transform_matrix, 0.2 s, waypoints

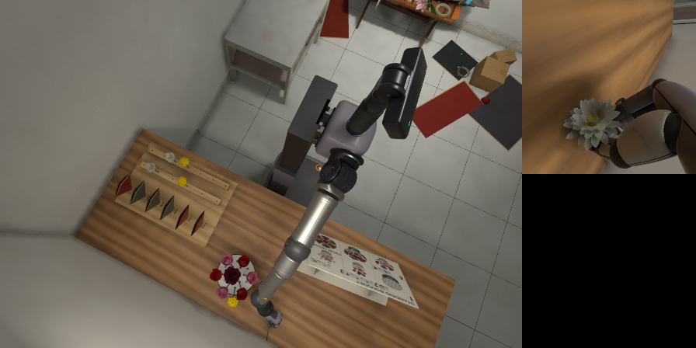R 109 -742 19, -3 -53 -85, 100 5 -6, 0, tips 13 31 104, 18 42 105, 3 46 105, -11 40 102. Base. Camera -72 -488 1427, -9 21 -97, 90 44 1
matrix: -0.077 0.997 -0.028 0.109 0.845 0.050 -0.533 -0.742 -0.530 -0.064 -0.846 0.019; gripper: 0.000; thumb: 0.013 0.031 0.104; index: 0.018 0.042 0.105; middle: 0.003 0.046 0.105; ring: -0.011 0.040 0.102
base: 0.000 0.000 0.000

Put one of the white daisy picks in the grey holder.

matrix: -0.076 0.997 -0.028 0.117 0.845 0.049 -0.533 -0.734 -0.530 -0.064 -0.846 0.046; thumb: 0.013 0.036 0.102; index: 0.017 0.040 0.104; middle: 0.004 0.044 0.104
base: 0.001 0.000 0.000
